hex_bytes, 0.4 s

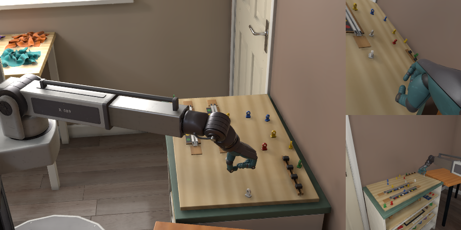R 186 948 1269, -6 100 -3, 89 7 45, 1, tips 17 33 104, 18 62 105, 7 36 86, -9 32 79, -18 32 70. Base. Camera 1793, -2 50 87, 100 3 0

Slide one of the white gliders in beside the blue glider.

45F7A28848167E16C1FDD800800800800800800800800800800800800800800800800800800
